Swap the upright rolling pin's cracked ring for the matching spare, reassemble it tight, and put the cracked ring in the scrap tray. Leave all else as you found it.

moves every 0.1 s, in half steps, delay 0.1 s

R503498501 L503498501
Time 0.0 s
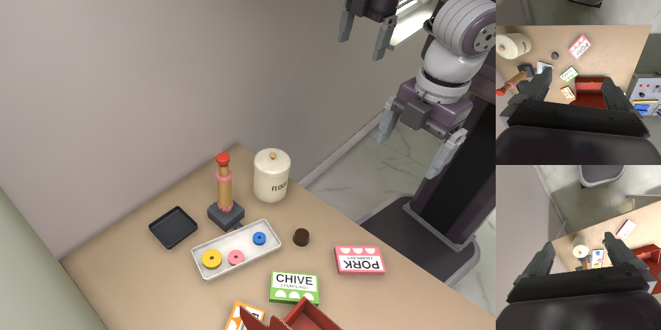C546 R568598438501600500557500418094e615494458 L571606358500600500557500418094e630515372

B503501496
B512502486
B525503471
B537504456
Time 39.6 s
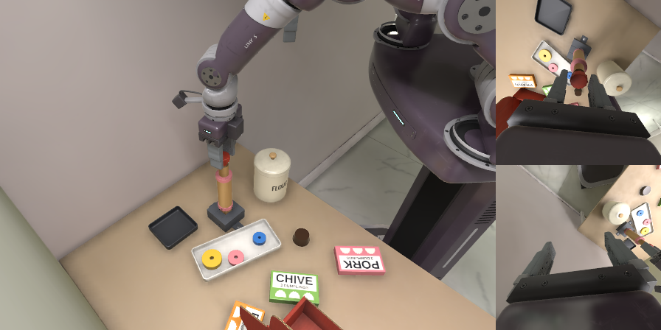C546 R527598460501600500506500400094e578494452 L489640389500600500549500587041e536533375

L503498501500574500500
L503498498500594500500
L502498499500606500500
L502498499500608500500
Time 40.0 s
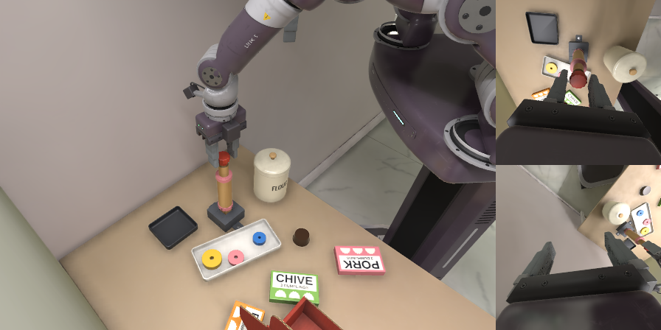C546 R527598460501600500506500400094e578494452 L489640389500600500585500553041e536533374

L502498499500608500500
L502498499500608500500
L502498499498610501500
L502500499500608500500
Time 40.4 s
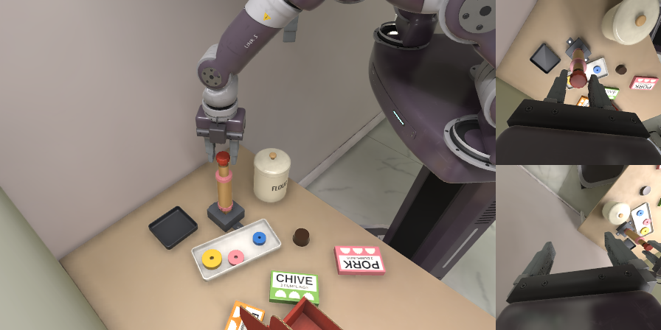C546 R527598460501600500506500400094e578494452 L489640389500600500599500487041e536533374

L502500499500608500500
L502498499500608500500
L502498499500610500500
L503498498500610500500
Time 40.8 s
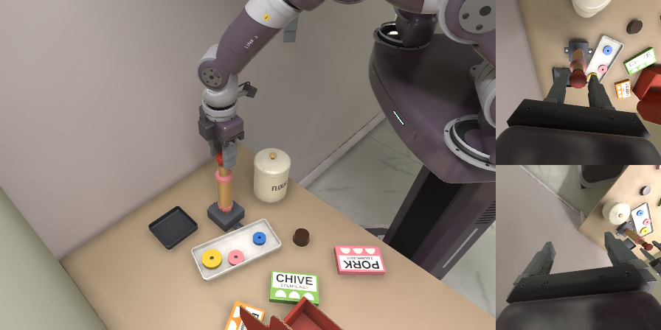C546 R527598460501600500506500400094e578494452 L489640389500600500561500421041e536533375

L502498499500608500500
L502498499500608500500
L502498499498608501500
L502498499498608501500
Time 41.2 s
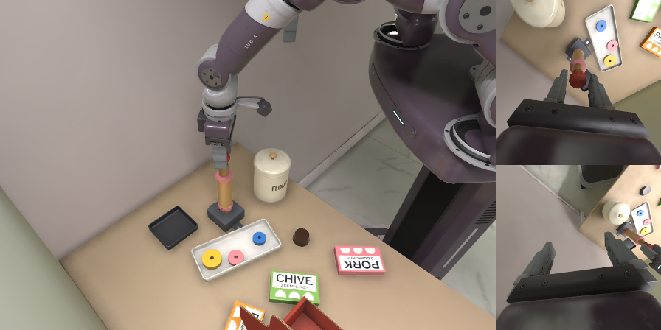C546 R527598460501600500506500400094e578494452 L489640389500600500487500401041e536533374

L503498501500608500500
L503498501500610500500
L502498499500610500500
L502498499500608500500
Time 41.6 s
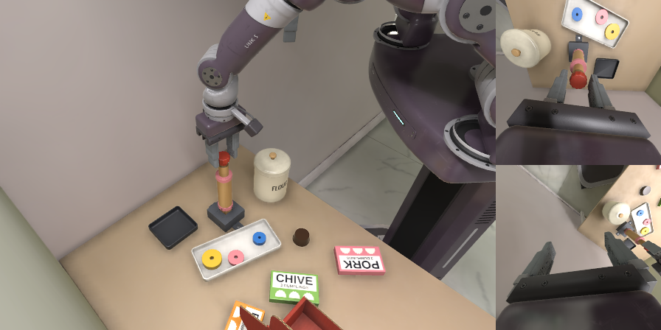C546 R527598460501600500506500400094e578494452 L489640390500600500415500447041e536533375

L502498499500608500500
L502500499498608501500
L502500499498608501500
L502498499500610500500
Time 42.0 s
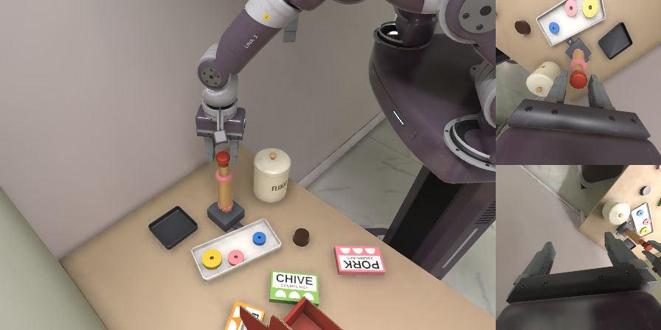C546 R527598460501600500506500400094e578494452 L489640389500600500402500522041e536533375

L502498499500610500500
L502498499500604500500
L503498498500586500500
L502498499500564500482
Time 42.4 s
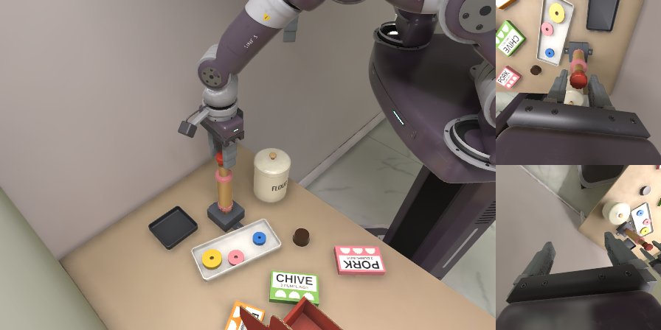C546 R527598460501600500506500400094e578494452 L489640390500600500446500584041e536534375

L502498499500532500500
L502498499501504502500
L502498499501476502500
L502498499500452500500
